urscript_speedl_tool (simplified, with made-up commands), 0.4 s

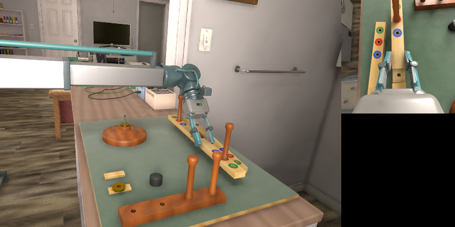R 124 293 664, 25 73 -64, -93 0 -37, 31. Camera 353, 2 31 95, 100 -7 0

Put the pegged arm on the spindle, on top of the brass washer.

speedl(in_tool([-0.030, 0.187, -0.146, -0.05, 0.00, 0.06]), a=5)
rq_move(255)
